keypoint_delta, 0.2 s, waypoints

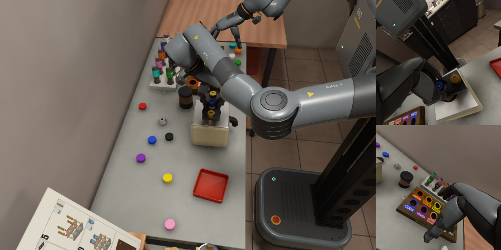R 135 646 968, 0 100 0, -99 0 16, 96, tips 17 -13 122, 29 106 123, 6 107 125, -18 107 121. L 69 666 666, 0 100 -1, -100 0 0, 30, tips 17 -23 124, 26 -70 125, 6 -70 125, -13 -40 67. Base. Camera 1642, -2 76 65, 100 2 0

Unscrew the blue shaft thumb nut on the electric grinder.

R500500500 L500500500506499500494499500t500496500i500504500m500504500r500500500 B500500500
